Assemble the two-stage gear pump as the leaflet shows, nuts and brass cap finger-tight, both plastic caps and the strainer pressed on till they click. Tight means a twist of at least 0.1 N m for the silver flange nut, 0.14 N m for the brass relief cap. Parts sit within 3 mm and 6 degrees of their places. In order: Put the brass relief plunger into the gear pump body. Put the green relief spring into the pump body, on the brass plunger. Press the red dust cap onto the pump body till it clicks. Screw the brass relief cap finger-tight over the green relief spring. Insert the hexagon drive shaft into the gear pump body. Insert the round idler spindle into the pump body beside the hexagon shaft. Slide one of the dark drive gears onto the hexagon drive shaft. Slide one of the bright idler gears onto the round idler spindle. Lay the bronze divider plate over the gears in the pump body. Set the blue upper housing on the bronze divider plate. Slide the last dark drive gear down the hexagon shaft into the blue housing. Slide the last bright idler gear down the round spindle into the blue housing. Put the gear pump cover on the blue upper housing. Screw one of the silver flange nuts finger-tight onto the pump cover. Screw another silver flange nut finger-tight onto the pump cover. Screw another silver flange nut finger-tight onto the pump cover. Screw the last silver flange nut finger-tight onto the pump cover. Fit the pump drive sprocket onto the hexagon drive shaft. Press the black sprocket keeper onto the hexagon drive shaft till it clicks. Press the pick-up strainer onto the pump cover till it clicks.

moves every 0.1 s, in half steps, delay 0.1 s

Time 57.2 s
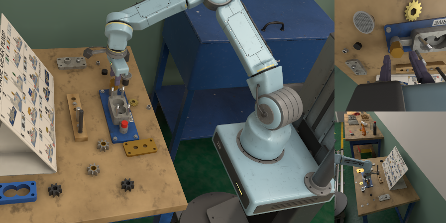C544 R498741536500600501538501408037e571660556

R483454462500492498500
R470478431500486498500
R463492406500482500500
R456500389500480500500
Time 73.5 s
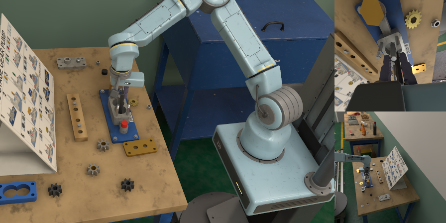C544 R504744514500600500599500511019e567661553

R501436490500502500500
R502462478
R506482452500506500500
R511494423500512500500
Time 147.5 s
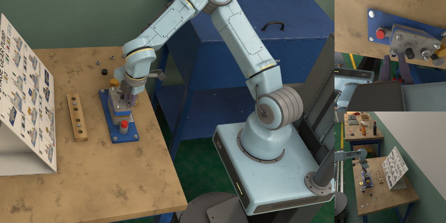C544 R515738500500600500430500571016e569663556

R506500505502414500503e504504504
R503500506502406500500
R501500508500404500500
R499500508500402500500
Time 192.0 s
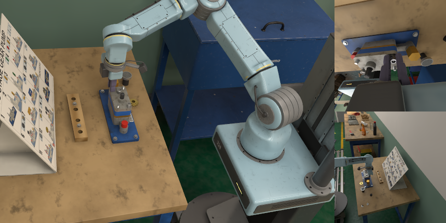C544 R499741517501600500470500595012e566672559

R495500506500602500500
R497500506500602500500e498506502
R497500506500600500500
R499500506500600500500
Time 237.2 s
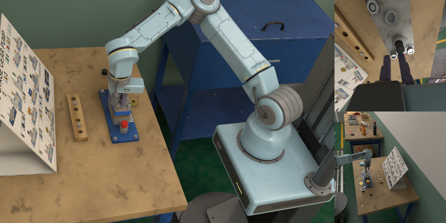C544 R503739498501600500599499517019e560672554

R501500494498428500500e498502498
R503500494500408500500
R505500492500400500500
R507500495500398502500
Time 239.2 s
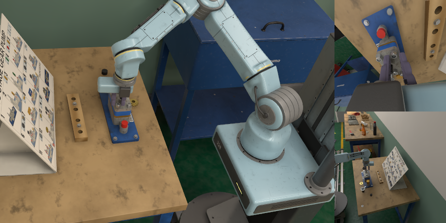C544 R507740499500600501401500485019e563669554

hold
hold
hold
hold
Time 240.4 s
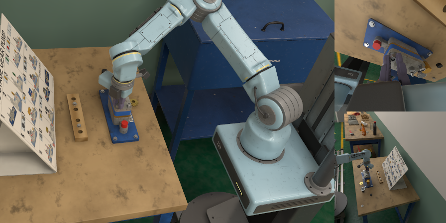C544 R506741497501600501423500563012e561670554

R494500497500602500500
R494500499500604500500e496508500
R494500499500602500500
R494500501500602500500e496510502
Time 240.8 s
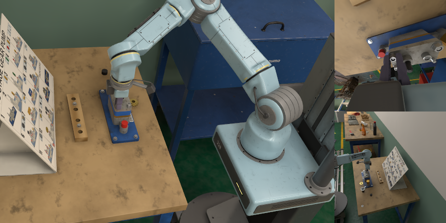C544 R505741497501600500487500599012e560672554

R494500501500602500500
R496500504500602500500
R496500504500602498500e498510504
R498500504500598498500
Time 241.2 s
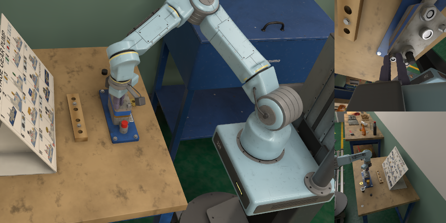C544 R504741497501600500560500580012e560673555

R498500504500590500500
R498500504500572500500
R500500502500548500500e499510506
R500500502500526500500
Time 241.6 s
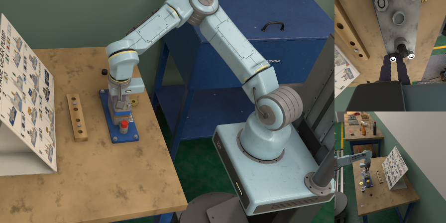C544 R504741498501600499596499527012e560675555

R500500500500510500500
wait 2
R500500500500500500510
R500500500500500500504
R500498500
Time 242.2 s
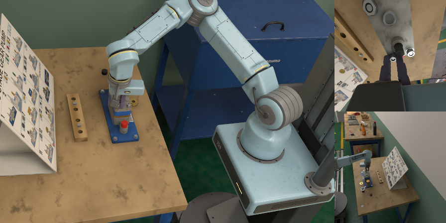C544 R504741498501600499599499515012e560676556

R498488500
R496480498500496500505
R496484498500476500500
R498496496500452500500
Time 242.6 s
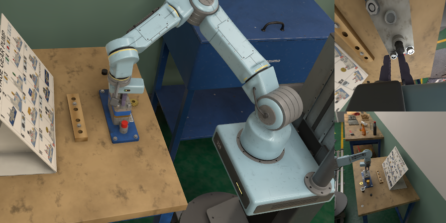C544 R503739498501600499599499516016e560675555

R501500494500428500500
R503500492500408500500
R505500494500398500500e498496496
R507500495500398500500
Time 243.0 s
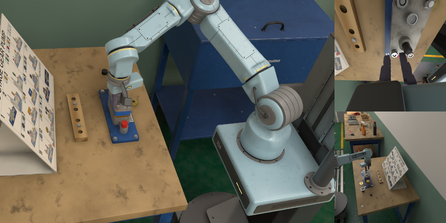C544 R503738497501600500578499562019e560672554

R506500497500398500500
R508500497500396500500
R510500499500398500500e504496500
R508500501500398500500e504498502
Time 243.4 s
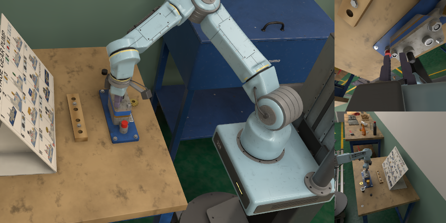C544 R505739496502600500513500599019e560671553

R508500503500398500500e506496503
R508500505500398500500e506492501
R508500505500398502500e508492503
R505500507500400502500e508494505
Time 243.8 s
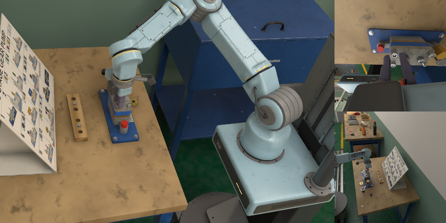C544 R507739497502600501440500580019e561670554

R503500506500404500500
R501500508500404500500
R501500506500412500500
R501500506500434500500e504502504
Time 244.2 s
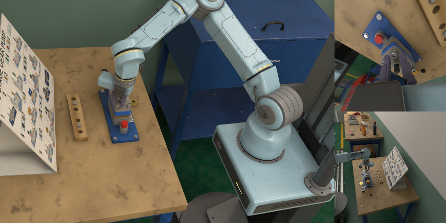C544 R507739498501600501404500528019e563668554

R498504504500460500500
R496516502500482500500
R494520499500494500481
hold
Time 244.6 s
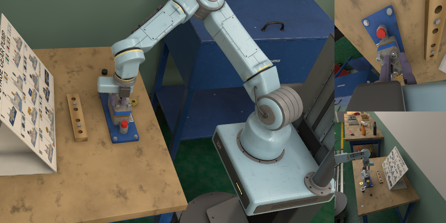C544 R507740499500600502401500485019e563669555

hold
hold
hold
hold
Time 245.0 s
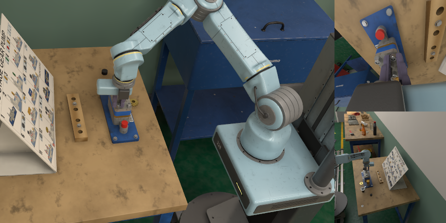C544 R507741499500600502401500484012e562670555

R500502498500516500500
R500502498500546500500
R498502496500572500500
R498502496500588500500e496510502
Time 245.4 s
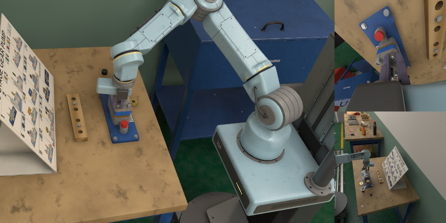C544 R507741498500600502400500499012e562670554

R498502496500596500500
R496502496500598500500
R496502496500600500500e494508499
R496502498500600500500
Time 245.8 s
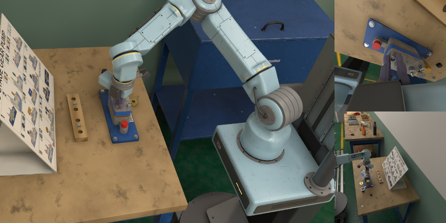C544 R506741498501600501423500563012e561671554

R494502497500600500500
R494502499500602500500e494512501
R494502499500604500500
R494502501500602500500
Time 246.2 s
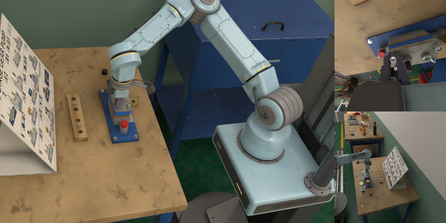C544 R505741497501600501487499599012e560673554

R494502501500602500500e496512504
R496502502500602500500
R496502504500602500500
R496502504500598500500e499514508
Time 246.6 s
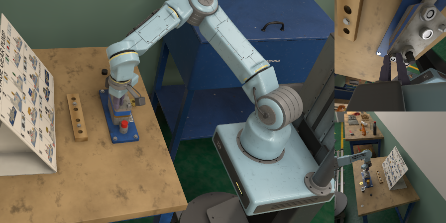C544 R504741497501600500560499580012e559675555

R498502504500590500500
R498502504498574500500
R500502502498550500500
R500502502500526500500
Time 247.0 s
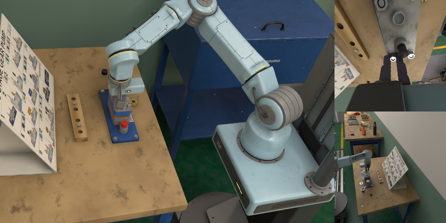C544 R504741498501600500596499527012e559677556

R500502500500510500500
hold
hold
R500502500500498500510
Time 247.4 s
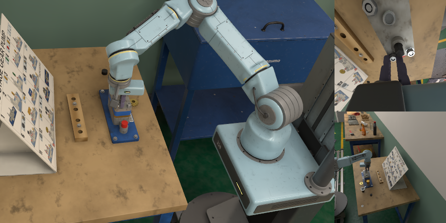C544 R504741498501600499599499515012e559677556

R500500500500498500504
R498490500
R496480500500496500500
R496482498500478500500
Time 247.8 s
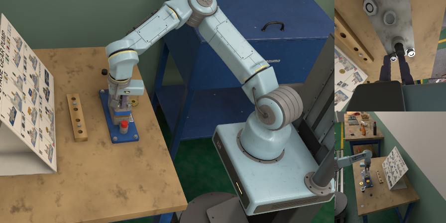C544 R504741498501600499599499515016e559677556

R498494496500456500500
R501500494500430500500e501478486
R503500492500408500500
R505498492500400500503
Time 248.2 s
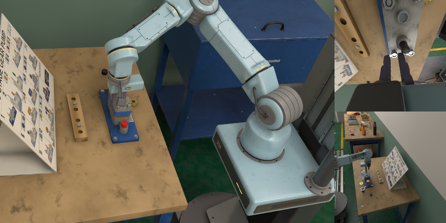C544 R503739498501600499589499545016e560673554

R507500495500396500500
R506500497500398500500
R508500497500398500500
R508500499500396500500e504498502
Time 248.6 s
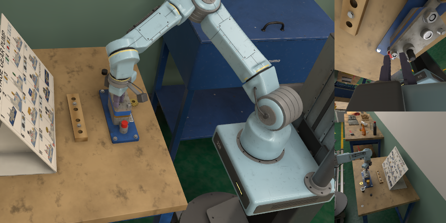C544 R504739496502600500534499594019e560670553

R510500501500398500500e504500504
R508502503500398500500e506496505
R508500503500398500500e506494503
R508500505500400500500e508496505
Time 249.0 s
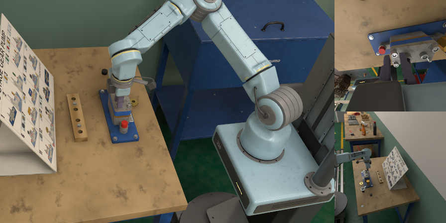C544 R506739496501600501458500591019e561669553

R505500507500400500500e508496505
R503500508500402500500
R501500508500402500500
R501500506500412500500
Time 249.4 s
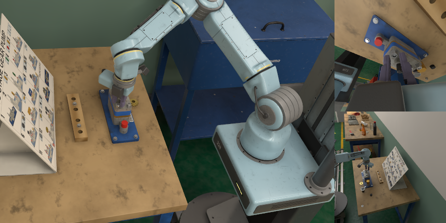C544 R507739497501600502407500538019e562668554

R501500506500432500500
R500504504500456500500
R496514502498480500500
R494520497498496500481
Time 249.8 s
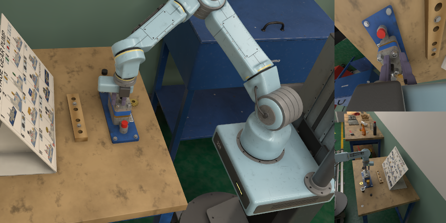C544 R508739499500600502401501487019e563667554

hold
hold
hold
R500502500
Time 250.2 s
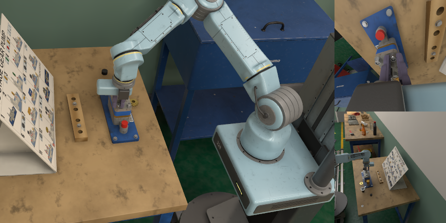C544 R507741499500600501401501485012e562669554

hold
R500502500500512500500e498508504
R500502498500540500500
R498502498500568500500
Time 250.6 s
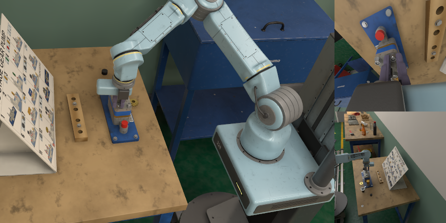C544 R507741499500600501401501488012e562669554

R498502496500586500500
R498502496502596500500e494508499
R496502496502600500500
R496502498500602500500
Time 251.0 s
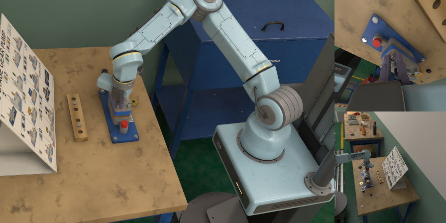C544 R507742498501600501411500546012e561670554

R496502498500602500500
R496502498500604500500e494510499
R496502500500604500500
R496502500500602500500
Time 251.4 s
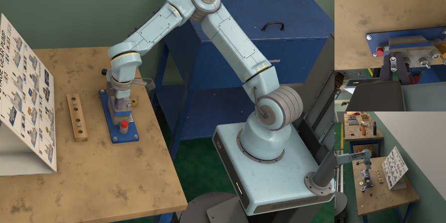C544 R506742497501600501468500595012e560672554

R496502500500600500500
R496502502500602498500e496512504
R496502502500602498500
R496502504500604500500
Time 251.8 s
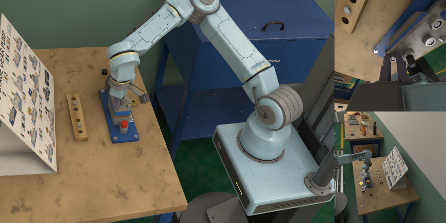C544 R505742497501600500542499591012e560673554

R498502504500600500500e499512506
R498502504500602500500
R500502504500600500500
R500502504500600500500
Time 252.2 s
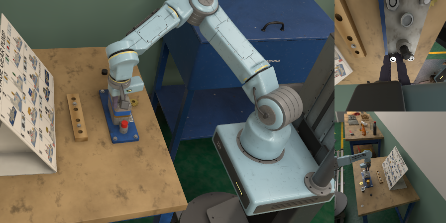C544 R504742498501600500593499536012e560675555

R500502504500596500500e503512510
R502502504500590500500
R502502502498578500500
R500502502498556500500
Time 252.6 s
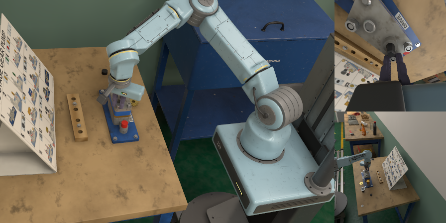C544 R504742499501600500597499474012e560676556

R500502500500534500500
R500502500500518500500
hold
hold
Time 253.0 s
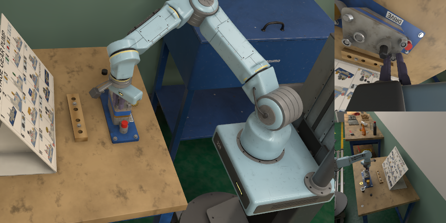C544 R504742499500600499581500442012e560677557

R500502500500502500510
R500502500500502500503
R500498500
R500484500
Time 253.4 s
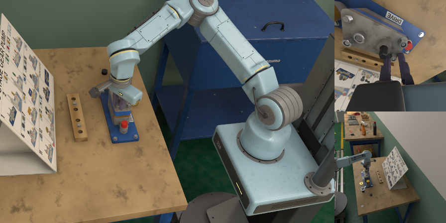C544 R504742499500600499581500441019e560677557

R498478500500492500503
R496484500500474500500
R494498499500450500500e496502498
R496502496500424500500
